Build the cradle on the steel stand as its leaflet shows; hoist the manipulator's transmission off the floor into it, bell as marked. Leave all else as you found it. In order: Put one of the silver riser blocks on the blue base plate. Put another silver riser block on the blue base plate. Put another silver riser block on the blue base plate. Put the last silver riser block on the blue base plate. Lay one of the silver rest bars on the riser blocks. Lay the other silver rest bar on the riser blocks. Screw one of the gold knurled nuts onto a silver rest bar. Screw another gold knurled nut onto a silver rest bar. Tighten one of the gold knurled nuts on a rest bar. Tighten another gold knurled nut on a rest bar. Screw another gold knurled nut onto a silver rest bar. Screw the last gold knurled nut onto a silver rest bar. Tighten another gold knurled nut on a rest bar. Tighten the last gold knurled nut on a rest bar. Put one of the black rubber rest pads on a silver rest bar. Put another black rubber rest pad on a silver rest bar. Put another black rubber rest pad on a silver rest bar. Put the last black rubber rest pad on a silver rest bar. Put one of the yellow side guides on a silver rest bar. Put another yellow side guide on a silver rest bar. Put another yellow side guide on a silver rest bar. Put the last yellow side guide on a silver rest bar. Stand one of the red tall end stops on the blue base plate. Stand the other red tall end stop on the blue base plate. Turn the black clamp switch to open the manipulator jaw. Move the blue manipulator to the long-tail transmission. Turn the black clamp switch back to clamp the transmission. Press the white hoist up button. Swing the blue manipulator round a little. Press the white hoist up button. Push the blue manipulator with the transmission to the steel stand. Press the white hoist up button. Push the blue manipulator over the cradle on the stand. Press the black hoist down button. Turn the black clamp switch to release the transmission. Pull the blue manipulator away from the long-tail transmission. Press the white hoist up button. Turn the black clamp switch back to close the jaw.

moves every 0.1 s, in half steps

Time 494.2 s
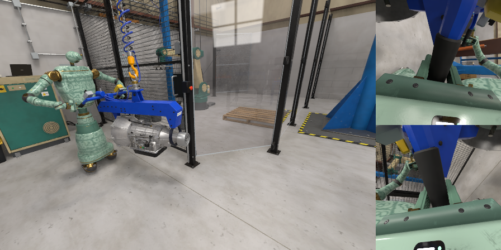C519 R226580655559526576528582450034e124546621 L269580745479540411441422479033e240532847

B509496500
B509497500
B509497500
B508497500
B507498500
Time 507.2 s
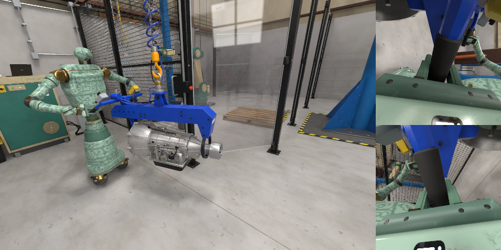C519 R293579592558526577528582450034e192545557 L336580683479541411442422478033e306532784

B501499501
hold
B502500500
B502499500
B502499500
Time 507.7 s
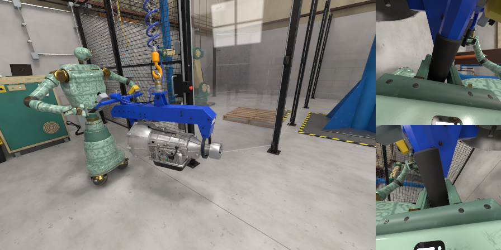C519 R293579592558526577528582450034e192545556 L336579682479541411442422478033e306532784

B503499500
B503499500
B503499500
B504499500
B504499500
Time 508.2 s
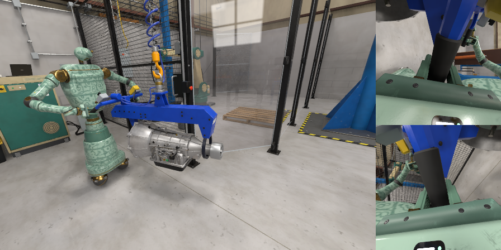C519 R295579590559526577529582450034e194545555 L337580681479541411441422478033e307532783

B504499500
B504498500
B505498500
B505498500
B505498500
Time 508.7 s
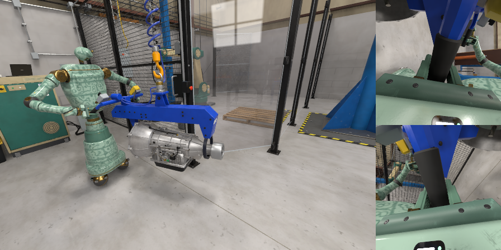C519 R296580589558526577529582450034e195546553 L339580679479540411441422478033e309532781

B506499500
B506498500
B506498500
B506498500
B507498500
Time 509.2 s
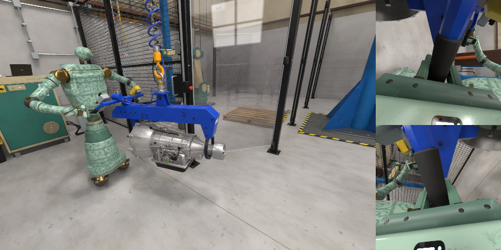C519 R299580587558526577529581450034e198546551 L341581677479540411441422478033e311532779

B507498500
B507497500
B507497500
B508498500
B508498500
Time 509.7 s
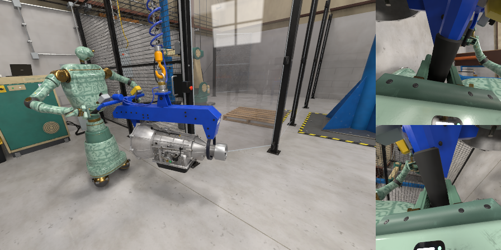C519 R302580584558526577529581450034e201546548 L344581674479541411441422478033e314532776

B508497500
B508497500
B508497501
B509497501
B509497500
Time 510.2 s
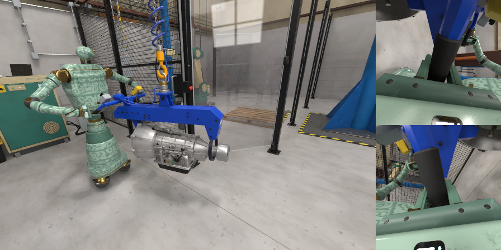C519 R306580580558526577529582450034e205546545 L348580671479541411441422478033e318532773

B509497500
B510497500
B510496500
B510496500
B510497500
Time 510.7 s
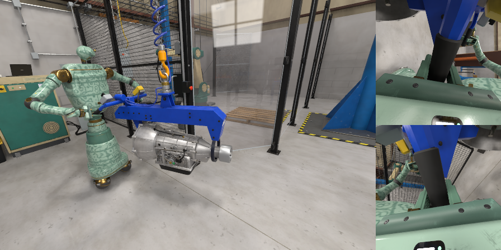C519 R310580576558526577529582450034e209546540 L352580667479541411441422478033e322532769

B510497500
B511496500
B511496501
B511496501
B512496500
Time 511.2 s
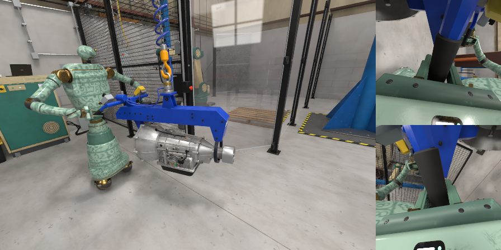C519 R315580572558526577529582450034e213546536 L356580663479541411441422478033e326532764

B512496500
B512496500
B512496500
B512496500
B512496500
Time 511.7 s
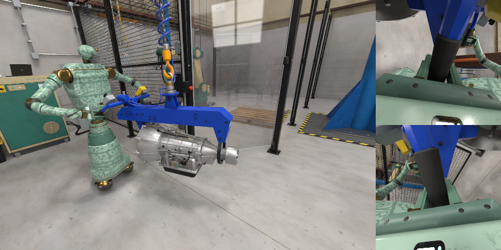C519 R320580567558526577529582450034e219546531 L362581658479541411441422478033e331532760

B512496500
B513496500
B513495501
B513495501
B513496500
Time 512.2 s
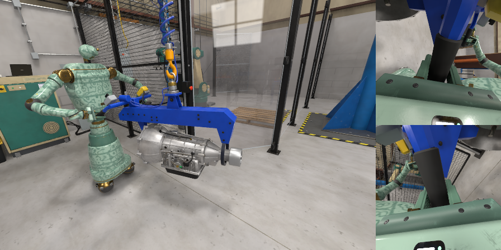C519 R325580562558526577529582450034e224546526 L367581653479541411441422478033e337532754

B514496500
B514495500
B514495500
B514495500
B514495500
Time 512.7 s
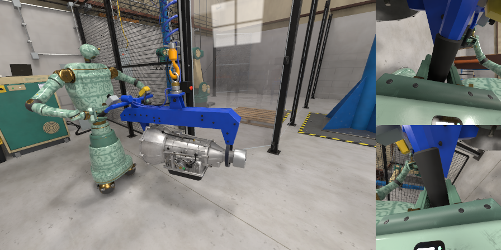C519 R331580557558526577529582450034e230546520 L373580647479541411441422478033e343532749

B514495501
B515495501
B515495500
B515495500
B515495500
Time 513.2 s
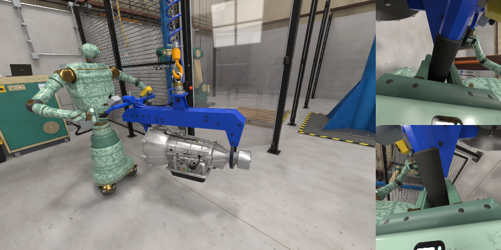C519 R338580551558526577529582450034e237546514 L379580642479541411441422478033e349532743

B515495500
B515495500
B515495501
B515495501
B515495500
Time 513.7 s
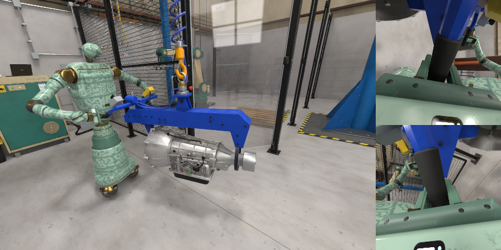C519 R344580545558526577529582450034e243546508 L386580636479541411441422478033e355532737

B516495500
B516495500
B516494500
B516494501
B516495501
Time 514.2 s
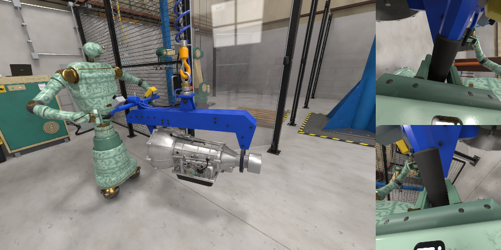C519 R351580538558526577529582450034e250546502 L393580629480541411441422478033e362532731

B516495500
B516494500
B516494500
B516495500
B516495500
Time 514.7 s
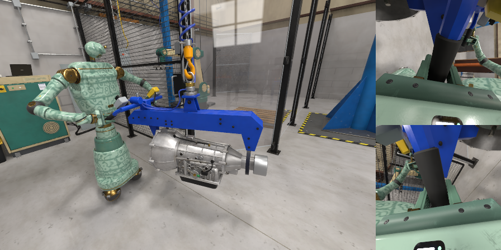C519 R358580532558526577529582450034e258546495 L400580623480541411441422478033e369532724

B516494500
B517494501
B517495501
B517495500
B516494500
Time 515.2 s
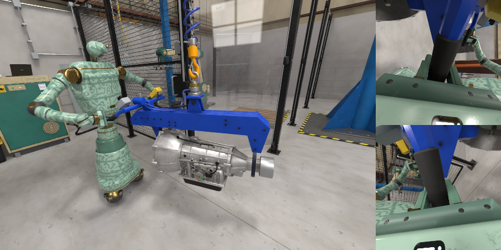C519 R365580525558526577529582450034e265546489 L407580616480541411441422478033e376532718

B516494500
B517494500
B517494501
B517495501
B517495500
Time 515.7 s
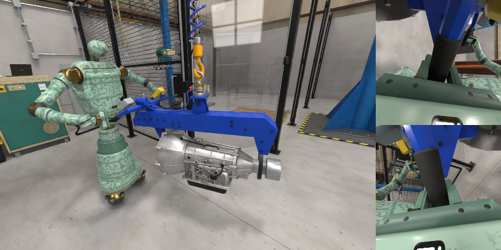C519 R373580519558526577529582450034e272546482 L414580610480541411441422478033e383532711

B517494500
B516494500
B517494500
B517494500
B516495501
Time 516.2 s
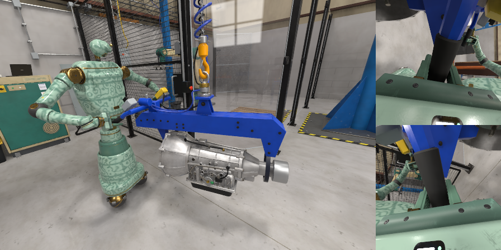C519 R380580512557526577530582450034e279546475 L421580603480541411441422478033e390532704

B516495501
B517494500
B517494500
B516494500
B516494500
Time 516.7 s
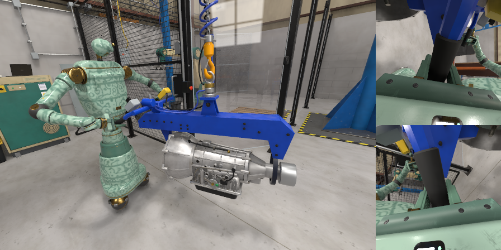C519 R387580505557526578530582450034e287546468 L428580596480541411441422477033e397532698

B517495501
B517495501
B516494500
B516494500
B516495500
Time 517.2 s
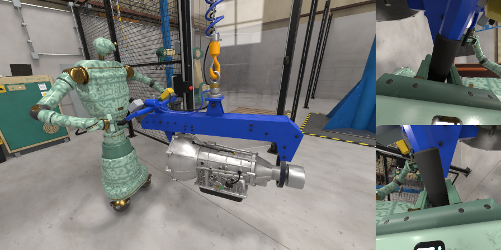C519 R395580499557526578530582450034e294546462 L436580590480541411442422477033e404532691

B516495500
B517494501
B516494501
B516495500
B516495500
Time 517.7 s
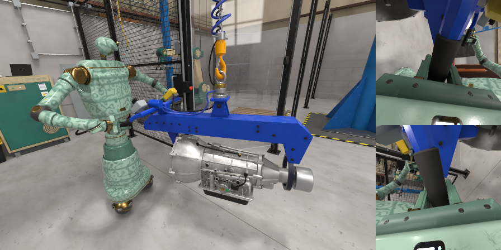C519 R402580492557526578530582450034e301546455 L443580584480541411442422477033e411532685

B516495500
B515495500
B515494500
B516494501
B516495501
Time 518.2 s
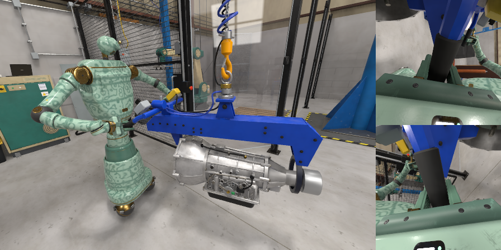C519 R409580486557526578530582450034e308546449 L449580577480541411442422477033e418532679

B515495500
B515495500
B515495500
B515495500
B515495500
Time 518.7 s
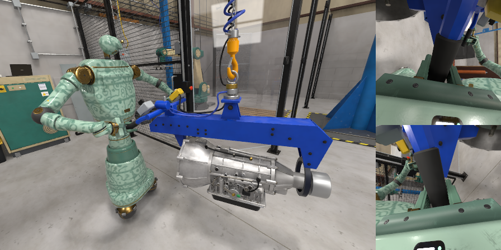C519 R415580480557526578530582450034e315546443 L456580571481541411442422477033e424532673

B515495501
B514495501
B514495500
B514495500
B514495500
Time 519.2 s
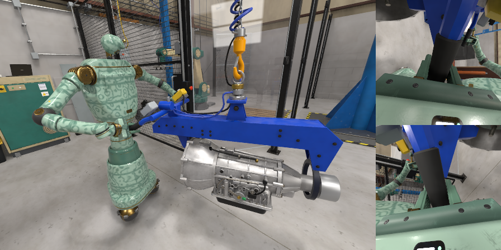C519 R422580475557526578530582451034e321546437 L462580566481541411442422477033e431532667

B514496500
B514496500
B514495501
B513495501
B513496500
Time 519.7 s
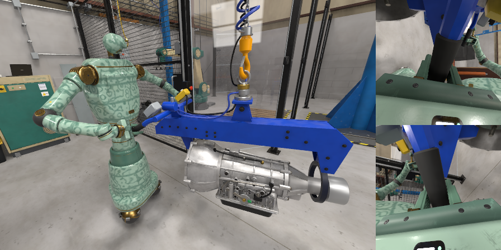C519 R428580469557526578530582451034e327546432 L468580560481541411442422477033e436532662

B513496500
B512496500
B513496500
B513495500
B512495501
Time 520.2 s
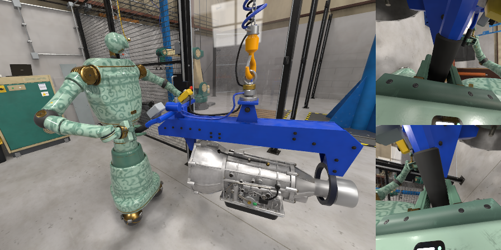C519 R433580464557526578530582451034e333546427 L474580555481541411442422477033e442532657

B512496501
B512496500
B512496500
B511497500
B511496500
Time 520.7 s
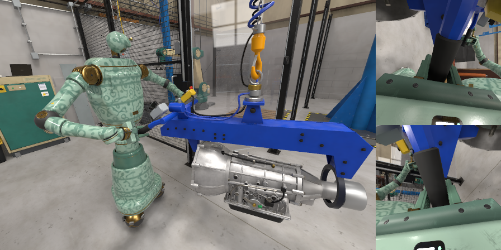C519 R438580459557526578530582451034e338546422 L479580551481541411442422477033e447532652

B511496500
B510497500
B510497500
B511496501
B510496501
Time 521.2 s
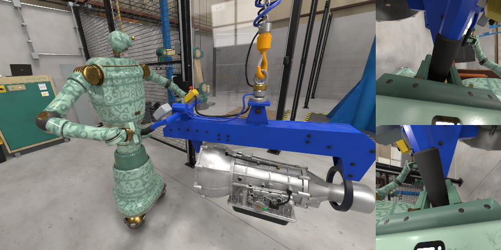C519 R443580455557526578530582451034e343546418 L484580547481541411442422477033e452532648

B509497500
B509497500
B510497500
B509497500
B509497500
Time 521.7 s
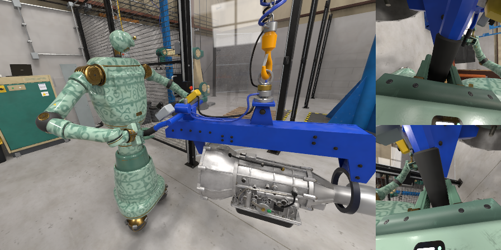C519 R447580452557526578530582451034e347546414 L488580543481541411442422477033e455532644

B509497500
B508497500
B508497501
B508497501
B508498500
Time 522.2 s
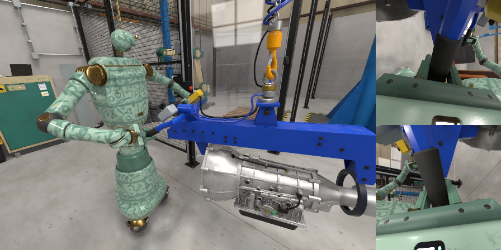C519 R451580448557526578530582451034e350546410 L491580540481541411442422477033e459532641

B507498500
B507497500
B507498500
B506498500
B506498500
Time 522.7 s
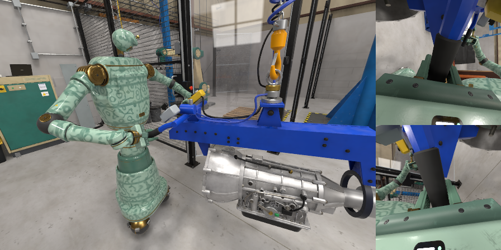C519 R454580446557526578530582451034e354546408 L494580537481541411442422477033e462532638

B506498500
B506498500
B505498500
B505498500
B505498500
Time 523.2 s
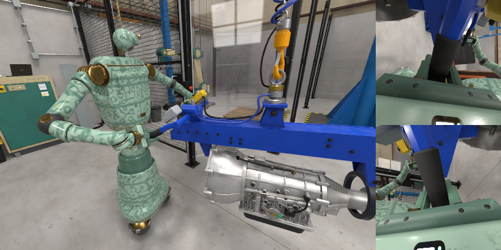C519 R456580443557526578530582451034e356546406 L497580535481541411442422477033e465532636

B505499500
B504499500
B504498501
B504499501
B503499500
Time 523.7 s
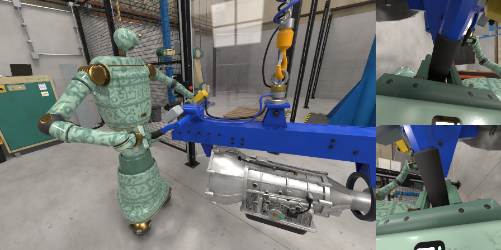C519 R458580442557526578530582451034e358546404 L499580533481541411442422477033e466532634

B503499500
B503499500
B502499500
B502499500
hold
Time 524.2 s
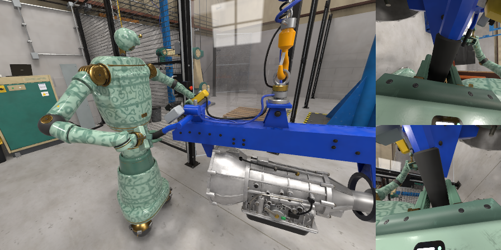C519 R459580441557526578530582451034e359546403 L500580532481541411442422477033e467532633

B502500500
hold
B501499500
hold
hold
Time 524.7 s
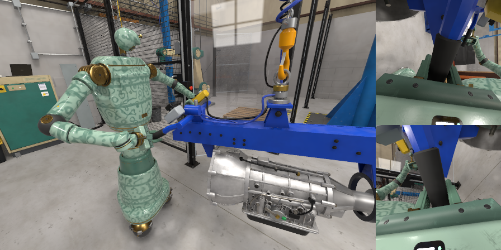C519 R460580440557526578530582451034e360546402 L500580532481541411442422477033e468532633

hold
hold
R504500500 L504502500500500500500
B501500500
B503499500
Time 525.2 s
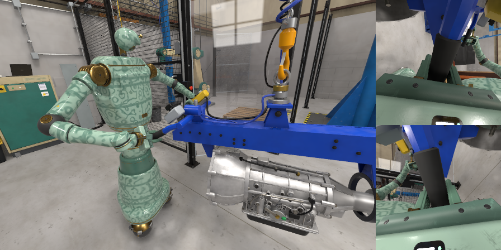C519 R460580440557526578530582451034e359545402 L500580532481541411442422477033e468532633

B504498500
B506498500
B507498500
B508497500
B509497500
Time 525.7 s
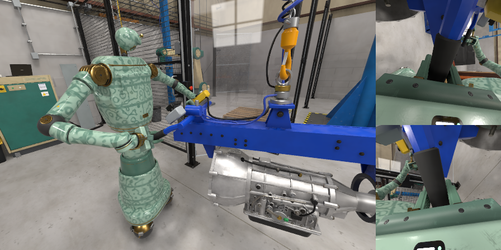C519 R462580438557526578530582451034e361545400 L502581530481540410442422477033e470532631

B509497500
B509497500
B510497500
B510497500
B509497500
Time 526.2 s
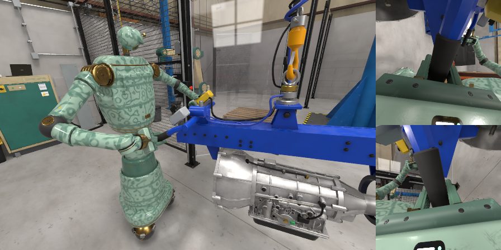C519 R467580434557526578530581450034e366546396 L507581525481540410441422477033e474532627

B508497500
B507497500
B507498500
B506498500
B504498500
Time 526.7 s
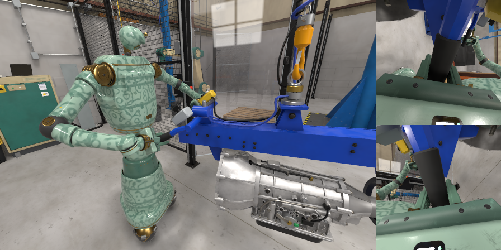C519 R470579431557526578530582451034e369545393 L510580522481541411442422477033e478532624

R506502500 B503499500
hold
hold
B501500500
B503499500
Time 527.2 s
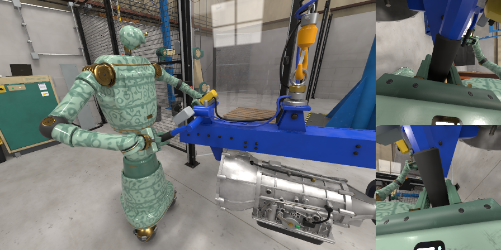C519 R471579430557526578529582451034e370545392 L512579521481541411442422477033e479532622

B504498501
B505498501
L502510502 B506498500
B508498500
B509497500
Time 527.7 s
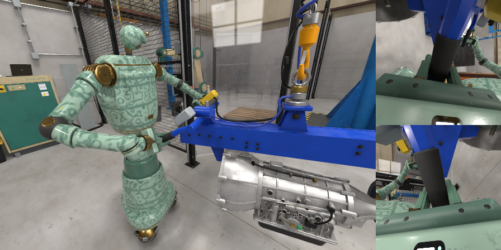C519 R472579428557526578530582451034e372545390 L513580519481540410442422477033e481532621

B509497500
B509497500
B510497500
B510497500
B509497500
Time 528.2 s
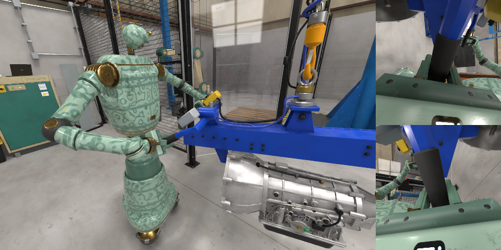C519 R477580425557526578530581451034e376546387 L518581516482540410441422477033e485532618

B508497499
B508497499
B507497500
B506498500
B505499500
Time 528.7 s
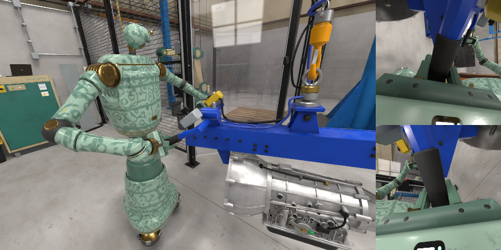C519 R480580422556527578530582451034e379545384 L520581513481540410442422477033e488532614

B504499500
hold
hold
B501499501
B502499501
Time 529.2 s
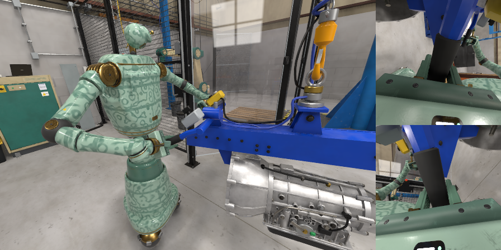C519 R481579421557526578529582451034e381545382 L522580512481541411442422477033e490532613

B504499500
B505498500
B506498500
B508498500
B509497500
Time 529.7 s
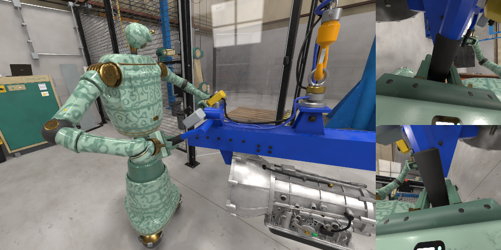C519 R483579419556526578530582451034e383545380 L524580510481540410442422477033e492532612

B509497500
B509497500
B510496500
B510496500
B509497500
